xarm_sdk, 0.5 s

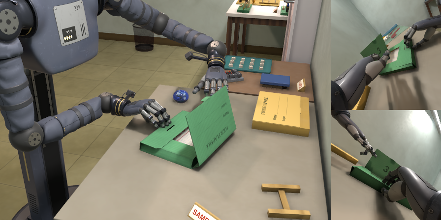R 376 100 784, 80 2 -60, 60 -3 80, 14, tips 15 37 122, 22 65 126, 3 68 126, -12 65 122, -27 58 109. L 466 263 814, 16 -37 -92, -33 85 -40, 7, tips 65 -95 80, 23 -79 105, 4 -154 102, -18 -145 97, -40 -123 85. Base. Camera 925 -851 1392, -44 78 -45, 87 50 0
right.set_servo_cartesian([375.5, 100.2, 784.1, 126.6, -1.9, 89.9])
right.set_gripper_position(126)
right.move_thumb(15.2, 37.2, 122.2)
right.move_index(21.7, 65.2, 126.3)
right.move_middle(3.5, 67.5, 126.2)
right.move_ring(-12.5, 64.8, 122.4)
right.move_little(-27.5, 57.6, 109.3)
left.set_servo_cartesian([465.7, 262.7, 813.7, -156.4, 0.8, -158.3])
left.set_gripper_position(60)
left.move_thumb(64.7, -94.5, 79.6)
left.move_index(22.7, -78.9, 104.8)
left.move_middle(4.4, -153.7, 102.0)
left.move_ring(-17.7, -144.9, 97.3)
left.move_little(-39.9, -122.7, 84.8)
base.move(0.0, 0.0, 0.0)

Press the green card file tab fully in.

right.set_servo_cartesian([377.2, 97.8, 771.6, 128.3, -1.8, 89.8])
right.set_gripper_position(1)
right.move_thumb(15.3, 36.7, 122.8)
right.move_index(20.8, 56.1, 124.4)
right.move_middle(3.9, 60.4, 124.7)
right.move_ring(-12.3, 61.7, 121.7)
right.move_little(-27.5, 57.0, 109.3)
left.set_servo_cartesian([480.2, 263.8, 747.0, -156.1, -0.3, -158.1])
left.set_gripper_position(56)
left.move_thumb(64.1, -94.8, 79.7)
left.move_index(22.8, -79.3, 104.7)
left.move_middle(4.4, -153.2, 102.4)
left.move_ring(-18.3, -144.3, 97.7)
left.move_little(-39.8, -122.6, 84.9)
